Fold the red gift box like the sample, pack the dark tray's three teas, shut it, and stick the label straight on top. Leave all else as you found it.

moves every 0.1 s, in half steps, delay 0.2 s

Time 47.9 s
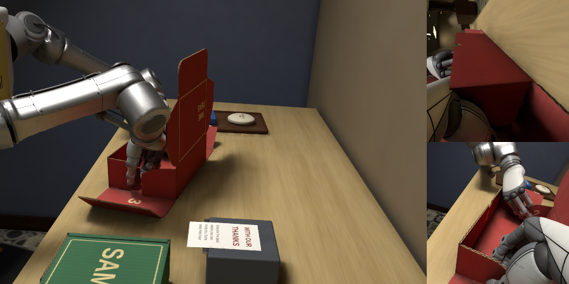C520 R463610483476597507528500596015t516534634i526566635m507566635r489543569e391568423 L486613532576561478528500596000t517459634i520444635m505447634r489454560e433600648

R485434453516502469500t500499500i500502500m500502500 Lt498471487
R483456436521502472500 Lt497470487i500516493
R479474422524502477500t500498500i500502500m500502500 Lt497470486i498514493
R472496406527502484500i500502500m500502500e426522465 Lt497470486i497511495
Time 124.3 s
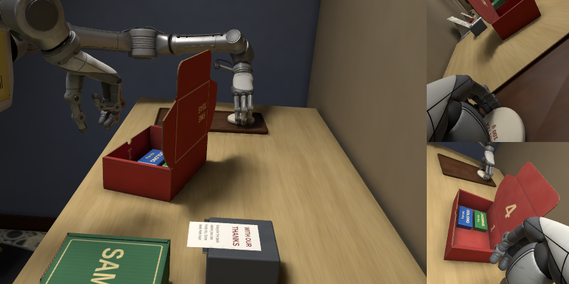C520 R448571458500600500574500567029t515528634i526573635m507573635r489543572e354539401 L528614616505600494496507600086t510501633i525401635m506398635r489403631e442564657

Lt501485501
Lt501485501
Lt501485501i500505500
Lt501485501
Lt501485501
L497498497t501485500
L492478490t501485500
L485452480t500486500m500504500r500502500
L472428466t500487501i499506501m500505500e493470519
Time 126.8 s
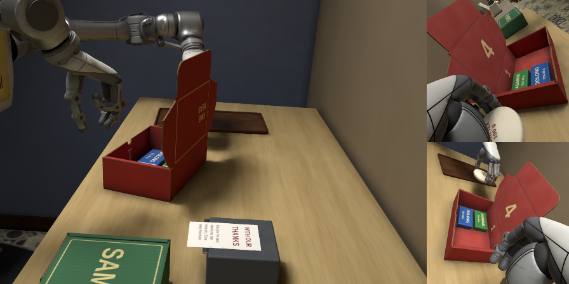C520 R448571458500600500574500567029t515528634i526573635m507573635r489543572e354539401 L489588559507600495474507596083t511499634i525400636m506398635r488403631e439554662

L462502399498478500500t499487500
L462502399500478500500t499487500
L462502399500478500500t499487500
L462502397498480500500t499487500
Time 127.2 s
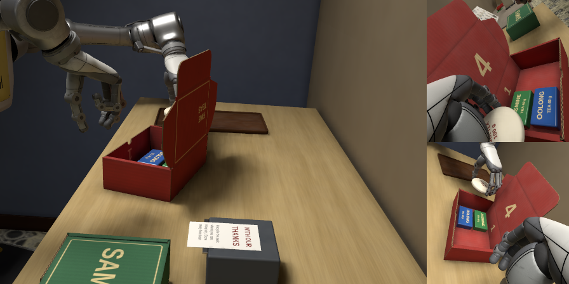C520 R448571458500600500574500567029t515528634i526573635m507573635r489543572e354539401 L481589538507600495460507592083t511498634i525400636m506398635r488403631e447558648

L464502400498480500500t499487501
L466502400498478500500t499487501
L464504400500478498500t499487501e517504385
L464502400500478498500t499487500i500506500
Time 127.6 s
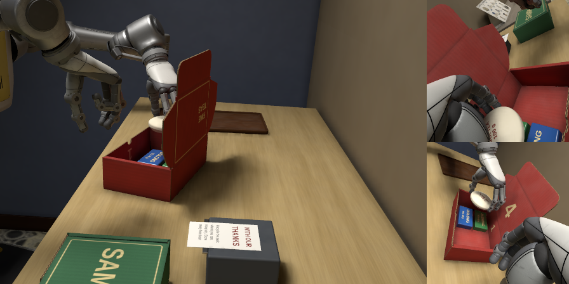C520 R448571458500600500574500567029t515528634i526573635m507573635r489543572e354539401 L474589517508600496447507584083t511498634i525400636m506398635r488403631e455562627

L464502406500480498500t498487500
L476500440498488500500t498487500
Lt498487500
Lt498487500r501502500
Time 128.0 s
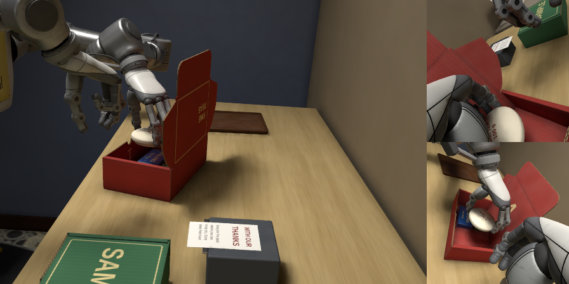C520 R448571458500600500574500567029t515528634i526573635m507573635r489543572e354539401 L467590496508600498434507575083t511498634i525401636m506398635r488403631e457562602

Lt498487500
Lt498487500
Lt498487500
Lt498487500
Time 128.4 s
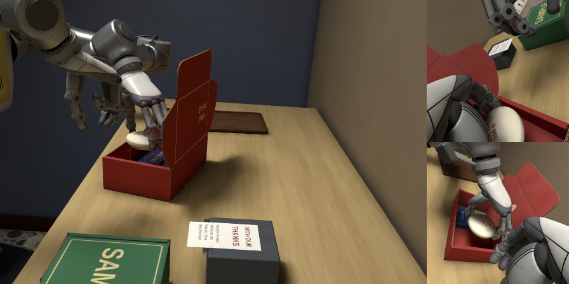C520 R448571458500600500574500567029t515528634i526573635m507573635r489543572e354539401 L466591493508600498433507574083t511498634i525401636m506398635r489404631e457563599

L501498504t498487500
Lt498487501
Lt498487501
Lt498487500
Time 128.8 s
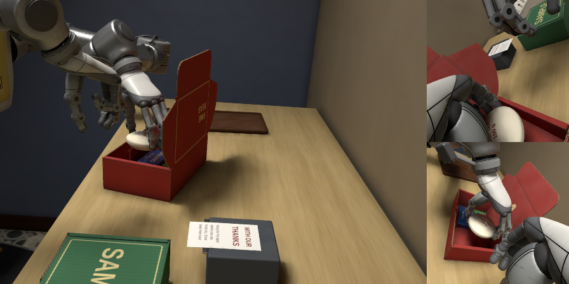C520 R448571458500600500574500567029t515528634i526573635m507573635r489543572e354539401 L466591493508600498433507574083t511498633i526401636m506398635r489404631e457563599

Lt498487500
L497514503t498487500
L497542503t498487500
L498566501t498487500
L498574501t498487500
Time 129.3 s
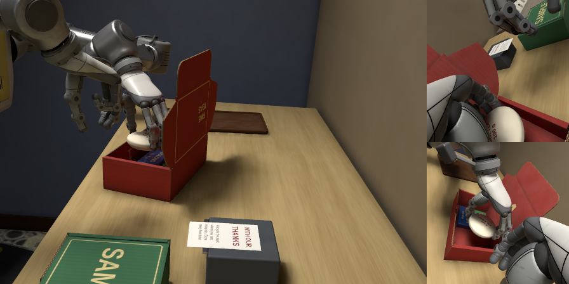C520 R448571458500600500574500567029t515528634i526573635m507573635r489543572e354539401 L466592493509600498433507574083t511498634i526401636m506398635r489404631e457564600

L498568501t498487500e491542502
L498556501t498487500e493530502
L498540501t498487501
L497530503t498487501
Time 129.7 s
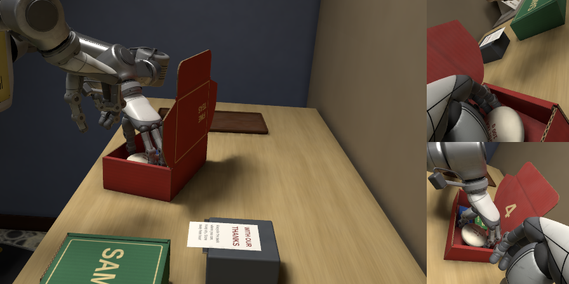C520 R448571458500600500574500567029t515528634i526573635m507573635r489543572e354539401 L466606493508600498433507574083t511498633i526401636m506398635r489404631e455573601

L499520504t499494500i499503500m500502500r500501500
L500508502t500500499i500499500m500500501r500499500
Lm500499500
Lt500501500i500499500r500499500
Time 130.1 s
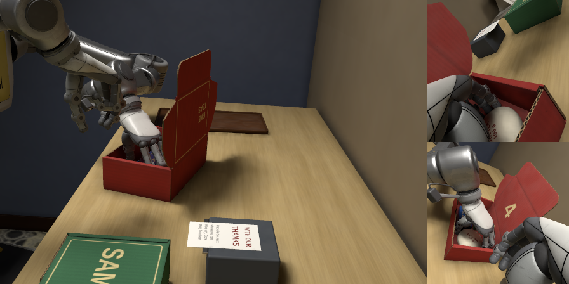C520 R448571458500600500574500567029t515528634i526573635m507573635r489543572e354539401 L466614493508600498433507574083t511499634i525400635m506398635r489404631e454577601

Li500499500m500499499r500499500
Lt500501500i500499500m500499500r500498500
Lt499504500i500496500m500496500r500496500
Lm500497500r500496500
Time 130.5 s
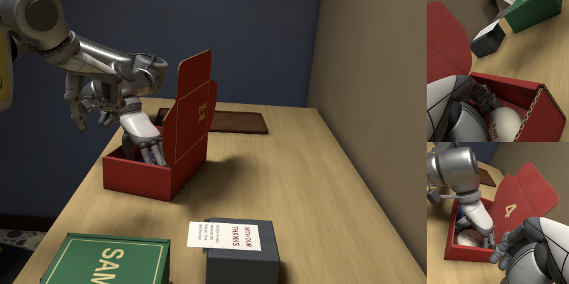C520 R448571458500600500574500567029t515528634i526573635m507573635r489543572e354539401 L466614493509600498433507574087t510500633i526399635m506396635r489402631e454577601

Lm500499500r500496500
Lm500501500r500495500
L500490502t500499500i499500500
L500472502
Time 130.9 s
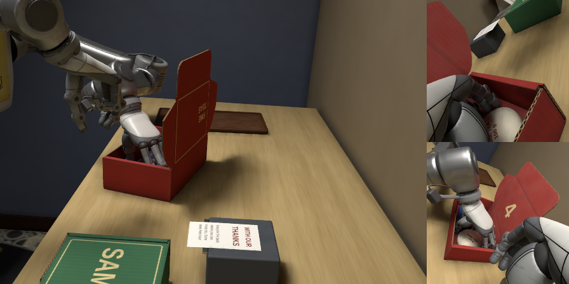C520 R448571458500600500574500567029t515528634i526573635m507573635r489543572e354539401 L466614493508600498433507574094t510504633i526395635m506393635r489398631e454577601

L498450501t500499501
L498434501
L500422502
L500414502
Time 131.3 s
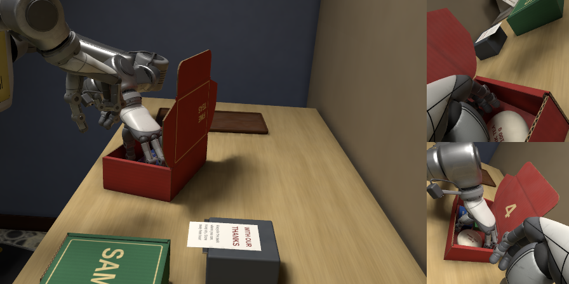C520 R448571458500600500574500567029t515528634i526573635m507573635r489543572e354539401 L466609493508600498433507574093t510504633i525395635m506394635r489394631e455574601

L497430503
L497462503
hold
hold
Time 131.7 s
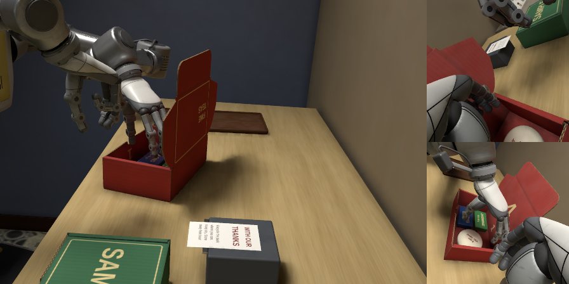C520 R448571458500600500574500567029t515528634i526573635m507573635r489543572e354539401 L466593493508600498433508574093t510503634i525395635m506394635r489394631e457565599

hold
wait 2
Rt499496501i500506502m500502501r500500501
Rt497485502i500518503m500512502r499499514
Rt495472501i499526501m500524502r498509539
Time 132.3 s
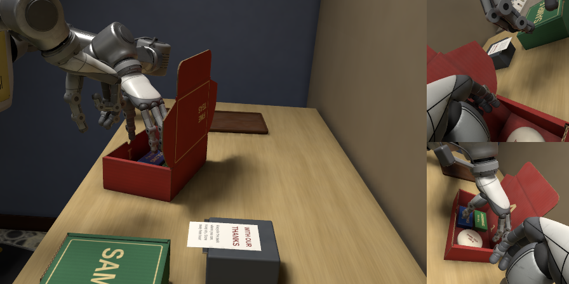C520 R448571458500600500574500567030t515528634i526574636m507573635r489543572e354539401 L466592493508600498433507574093t510503634i525395635m506394635r489394631e457564599

Rt495469498i499530497m500530500r498548556
Rt497478497i499520497m499524499r498566541
Ri500511498m499515498r500555515
Rr502525500
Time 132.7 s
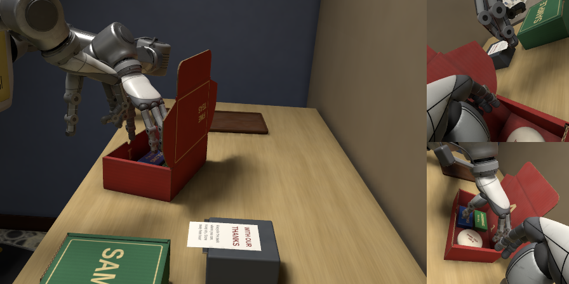C520 R448571458500600500574500567092t510496635i525607636m507602637r487571627e354539401 L466592493508600498433507574093t510503634i525395635m506394635r489394631e457564599

Rm500503499r502509499
R501490504500502500500t500501500i500499500m500499499r501502499 L500496508i500501500m500502500r500501500
R508452510500520500500m500499500 L503486544500504500500t500498500i500502500m500501500e503488544
R518412517498538500500t500503500m500499500r500499500 L505474584501508502500t500491501i500505501m500503500r500502500
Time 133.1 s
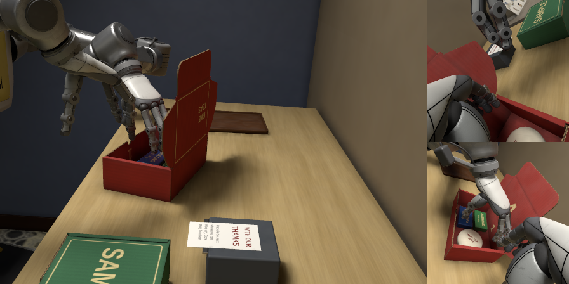C520 R448571458500600500574500567104t509490633i525611635m506612635r489612632e354539401 L466592493508600498433507574093t510503634i525395635m506394635r489394631e457564599

R523390524498548500500t500503501i500504499m500499501r500498500 L505466609501512502500t500499500i500501500m500502500
R528392528500550500500t500508502i500502499m500497500r500497500 L507464611501512504500t500497500i500503500m500502500r500502500
R536408530500548500500t500502500i500504499m500499500r500499500 L506466607501512504500t500490500i500507500m500504500
R545426534498546500500t500501499i500499499m500496499r500497500 L506468607503512503500t500501499i500501500m500502500r500502500
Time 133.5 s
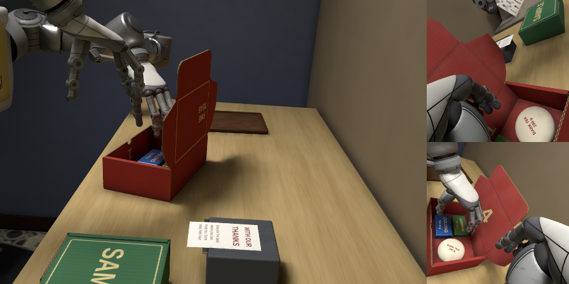C520 R452554461500600500589500545100t509494634i525608636m506610636r489610631e358532403 L467587510508600498437507578085t510499635i525398636m506397635r489396631e457561614

R558444546498542500500t499499500i500499500m500499500 L508466607503512503500t499501500i500499500m500502500
R569462555498540500500t500509501i500494501m500496500r500497500 L507466609503512505500t499504499r500503500
R579480563498538500500t500501500i500499500m500498501 L507466609501512504500
R586492567499536498500t500500499i500497499m500496500r500498500e594480576 L505466609501512504500t500501500m500501500r500502500e449460603
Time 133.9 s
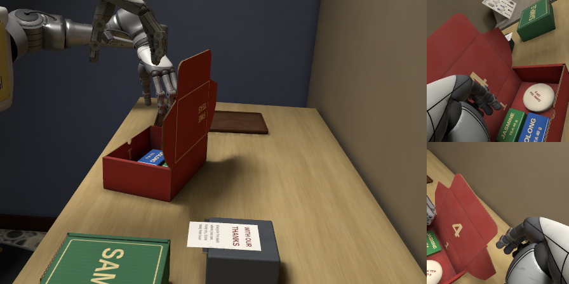C520 R462540469500600500599500514095t510496634i525608636m506607635r489607631e371524411 L468581531506600498444505583081t511497634i525401636m506400635r489398631e452557636

R589500570500534498500t500498499i500498499r500498500e592482583 L506466607503512503500t500499500
R590500568499534498500t500505501i500498501m500498500r500497500 L506464607503512503500t500492500i500503500m500503500r500502500
R592502569499534498500t500499500i500499500 L506464607501512504500t500498500i500501500m500502500
R585502565499532498500t500501500i500498500 L506466607501512504500t500496500i500502500m500502500r500502500
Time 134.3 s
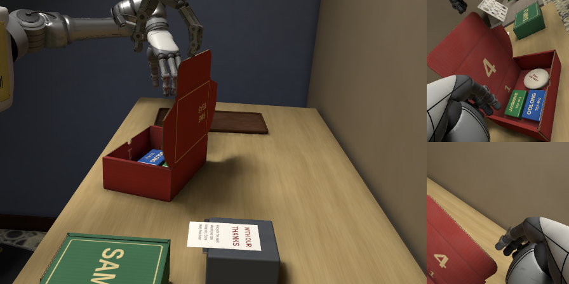C520 R481538482499600500599501488088t510499634i525603635m506603635r489604631e390519427 L470574553503600499451502587080t511497634i525401636m506401635r489400631e442549658

R553504542499520498500t500512500i500492500m500496500 L506466605501512502500t500489500i500507500m500505500
R519502515t501526500i499486501m500492500 L506468597503512503500t500501500i500501500m500501500
Rt499496499i500502500m501500500 L500476558
Rt498488499i500507499m500503500r500499500 L499488520
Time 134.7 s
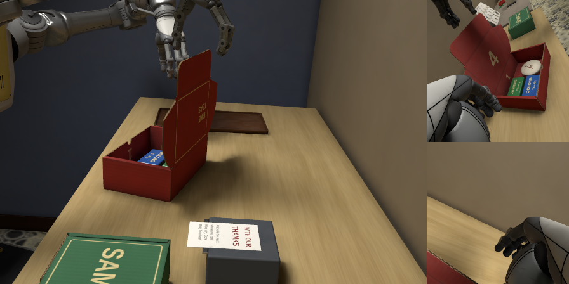C520 R495538494500600499595500470075t511508635i525597636m506600635r489603631e405516446 L472568576501600499459501591066t512488634i525406636m506405635r489402631e427541675

Rt498485499i501508499m500504500r500500501
Rr500500501
Rr500501500 L498498500
Rr500500499
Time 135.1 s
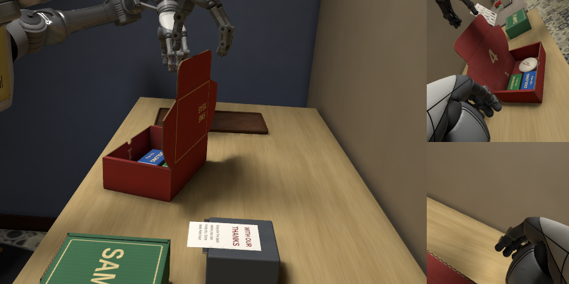C520 R495538493500600499596499470084t510501634i525601636m506601636r489602632e405517446 L472566581500600500461500592074t511494634i525403636m506404635r489402631e422538679

R495496497 L495496497
hold
R497498497 L497498497
hold
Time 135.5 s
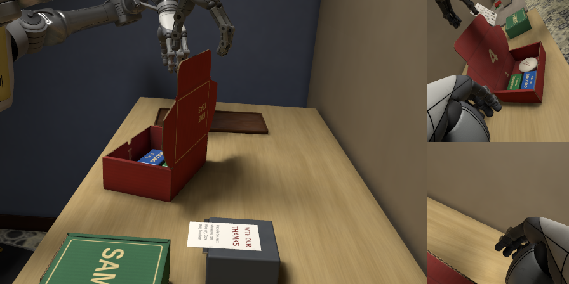C520 R495538493501600499596499470085t510500634i525601636m506601636r489602631e405517446 L472566581500600500461500592075t511494634i525403636m506404635r489402631e422538679

hold
R497534497
R497572497
R499596498e505550481
R499592498e503546482
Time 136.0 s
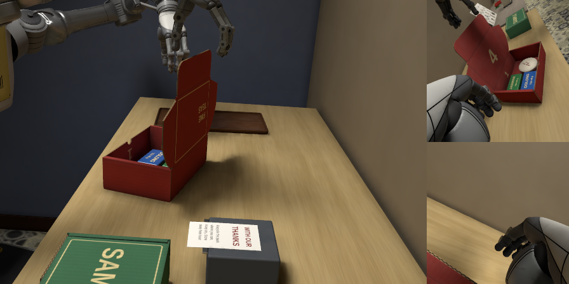C520 R495540493501600499596499470085t510500634i525601636m506602636r489603631e405518445 L471566581500600500461500592075t511494634i525403636m506404635r489402631e422538678

R496582499
R496566499502500500500
R499548498
R496534499500500498500
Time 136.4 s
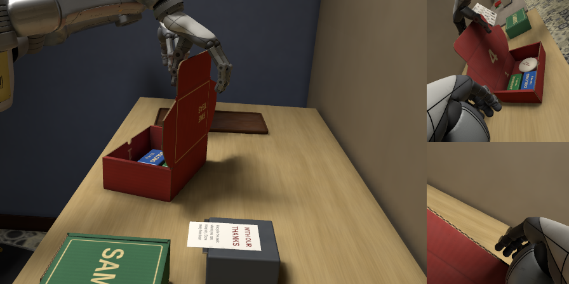C520 R495559493501600499596499471085t510500634i525601636m506602636r489602631e405527440 L472566581500600500461500592075t511494634i525403636m506404635r489402631e422538678

R487522503497502489500
R476518504493502478500
R467514506491500471500
R465520508489500468500
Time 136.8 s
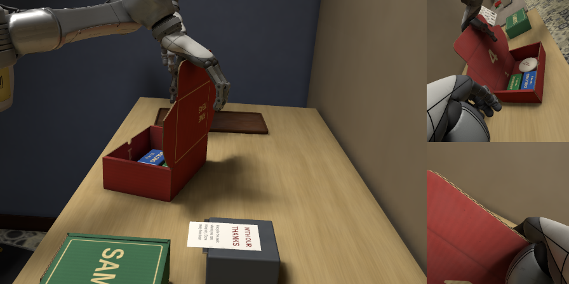C520 R495568493503600499595496470085t510500634i525601636m506602636r489603631e405533438 L472566581500600500461500592075t511494634i525403636m506404635r489402631e422538678

R474526504488500466500e487530478
R485534500489500464500
R496540499489500464500
R503546497488500466500
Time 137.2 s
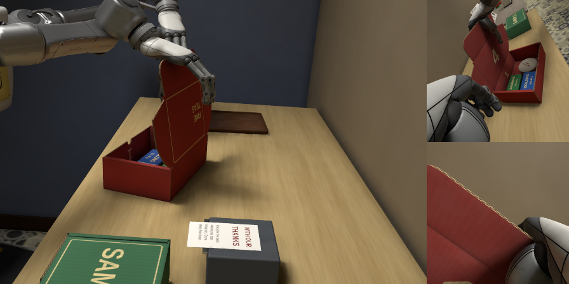C520 R489568495526596491592472471085t510500634i525601636m506602636r489603631e401536433 L471565581501600500461500592075t511494634i525403636m506404635r489402631e422538678

R505544495489498468500
R499532498492500473500
R494512499
R494490499500500498500
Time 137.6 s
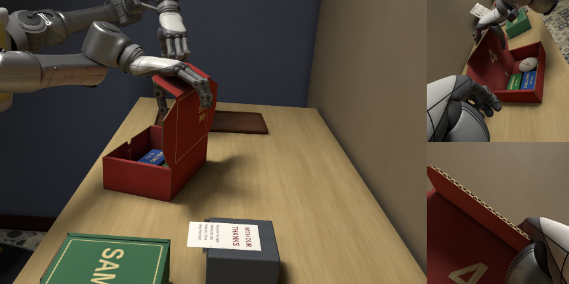C520 R490574494548587485583450474085t510500634i525601636m506602636r489603631e401545430 L472566580500600500461500592075t511494634i525403636m506404635r489402631e422539678

R496464499504500509500e500464502
R494438500506500518500
R489412501508500525500
R485394502509500529500
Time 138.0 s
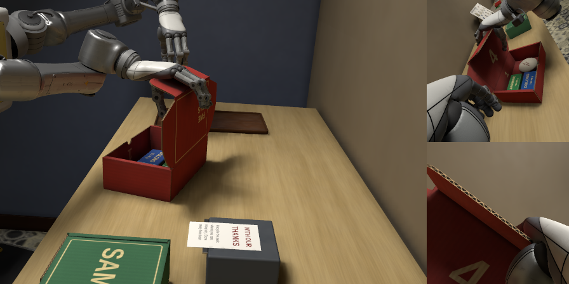C520 R489573495550585484581447474085t510500634i525601636m506602636r489603631e401545430 L472566581500600500461500592075t511494634i525403636m506404635r489402631e422538678

R483384504509500529500e494412517
R483390504510500527500e495418521
R487430501506500518500e496448516
R494472499
